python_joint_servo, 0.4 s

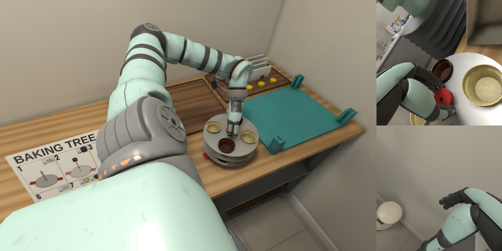R joints 5 90 26 92 -121 99 153, 402 -541 383, 0 0 -100, 100 0 0, 81, tips 13 -10 103, 18 89 104, 3 90 105. L joints 37 90 -56 99 -79 89 44, 319 392 123, 1 0 -100, 43 90 1, 30, tips 13 -18 105, 18 -59 105, 3 -61 105. Torso joints 364. Base. Head 67 48. Camera 35 72 613, 24 61 -75, 92 -39 -2
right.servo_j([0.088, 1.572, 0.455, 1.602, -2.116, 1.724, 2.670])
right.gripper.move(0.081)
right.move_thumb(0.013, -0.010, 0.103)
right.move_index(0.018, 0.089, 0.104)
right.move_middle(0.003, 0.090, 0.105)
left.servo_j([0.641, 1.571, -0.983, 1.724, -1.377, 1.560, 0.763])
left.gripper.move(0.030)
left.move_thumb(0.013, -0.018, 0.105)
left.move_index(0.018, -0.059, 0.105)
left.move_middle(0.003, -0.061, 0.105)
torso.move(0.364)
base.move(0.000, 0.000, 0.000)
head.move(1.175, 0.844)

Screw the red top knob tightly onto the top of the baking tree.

right.servo_j([0.089, 1.573, 0.453, 1.602, -2.115, 1.724, 2.670])
left.servo_j([0.709, 1.527, -1.027, 1.690, -1.477, 1.695, 0.631])
left.gripper.move(0.014)
left.move_thumb(0.015, -0.033, 0.102)
left.move_index(0.017, -0.050, 0.103)
left.move_middle(0.004, -0.052, 0.103)
